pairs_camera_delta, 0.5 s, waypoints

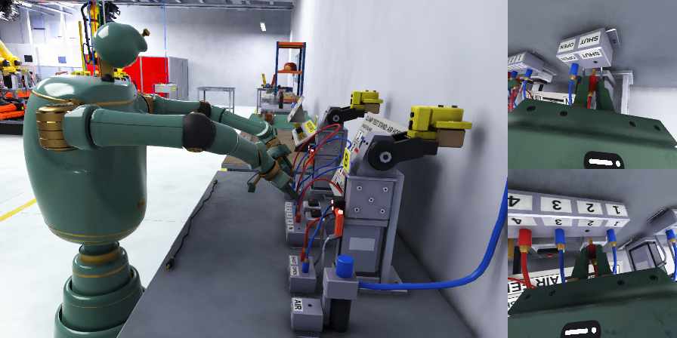R 137 91 1185, 63 63 45, -37 -27 89, 14. L 154 13 1466, 52 82 -22, 63 -19 75, 14. Base. Camera 494, 3 -96 -27

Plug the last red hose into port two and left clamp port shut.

R: position x=+1 y=+21 z=+3 grip=-14 | L: position x=+4 y=+23 z=+3 rotation rx=+0.0 ry=+0.2 rz=-0.5 grip=-14 | base forward=+0 left=+0 turn_left=+0.0
